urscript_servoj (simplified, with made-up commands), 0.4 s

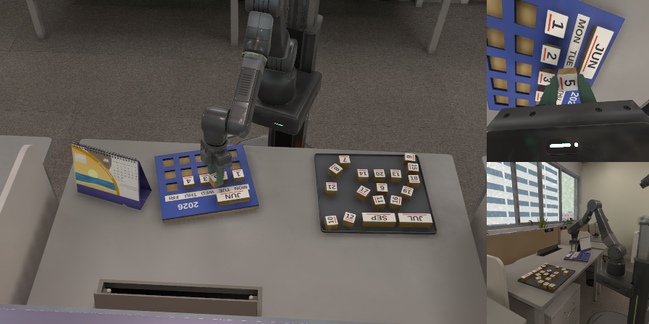R joints -7 38 86 1 51 42, 581 0 93, 8 2 -100, 58 82 6, 32. Torso joints 411. Base. Camera 1607 509 1448, -61 -25 -75, -39 92 1
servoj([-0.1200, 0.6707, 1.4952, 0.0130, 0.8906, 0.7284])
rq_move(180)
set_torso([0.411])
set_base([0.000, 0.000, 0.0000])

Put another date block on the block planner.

servoj([0.0864, 0.7666, 1.3569, -0.0025, 0.9143, 0.8374])
rq_move(203)
